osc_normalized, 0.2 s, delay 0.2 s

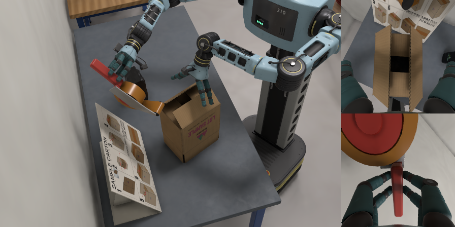R 719 -264 1233, 94 32 -13, -14 69 71, 15, tips 18 -17 130, 19 14 130, -19 15 130, -19 -17 130. L 506 -88 1094, 42 -5 -91, -12 -99 0, 112, tips 18 95 113, 19 -93 114, -19 -95 113, -19 92 115. Base. Camera 1220 618 2192, -41 -49 -77, -70 71 -7

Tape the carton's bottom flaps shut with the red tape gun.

[-0.002, -0.006, -0.010, 0.000, -0.014, 0.000, 1.00, 0.000, 0.000, 0.000, 0.000, 0.000, 0.000, 0.000, 0.000, 0.000, 0.000, 0.000, 0.000, -0.006, -0.002, -0.106, 0.002, 0.002, -0.013, -1.00, 0.000, 0.000, 0.000, 0.000, 0.000, 0.000, 0.000, 0.000, 0.000, 0.000, 0.000, 0.000, 0.000, 0.000, 0.000]
